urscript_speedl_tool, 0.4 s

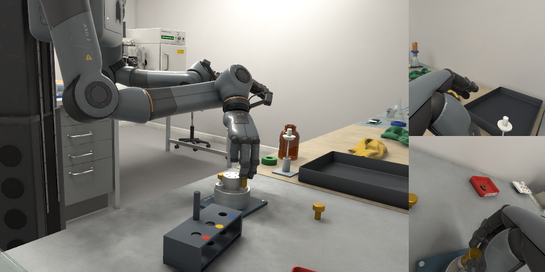R 104 242 761, 1 100 0, 10 0 -100, 16, tips 17 31 123, 25 62 124, 6 63 124, -14 43 56. L 163 122 1130, 45 64 -62, -89 32 -32, 96, tips 17 13 122, 29 -106 123, 6 -107 125, -18 -107 121. Base. Camera 337, 1 21 98, 100 -4 0

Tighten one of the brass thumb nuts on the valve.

speedl(in_tool([0.000, 0.002, 0.001, 0.00, 0.01, -0.08]), a=5) # right
rq_move(246) # right
set_thumb([-0.010, -0.064, 0.023]) # right
set_index([0.003, 0.026, 0.008]) # right
set_middle([0.000, 0.033, 0.015]) # right
set_ring([0.000, 0.000, 0.000]) # right
speedl(in_tool([0.000, 0.000, 0.000, 0.00, 0.00, 0.00]), a=5) # left
rq_move(0) # left
set_thumb([0.000, 0.000, 0.000]) # left
set_index([0.000, 0.000, 0.000]) # left
set_middle([0.000, 0.000, 0.000]) # left
set_ring([0.000, 0.000, 0.000]) # left
set_base([0.000, 0.000, 0.000])
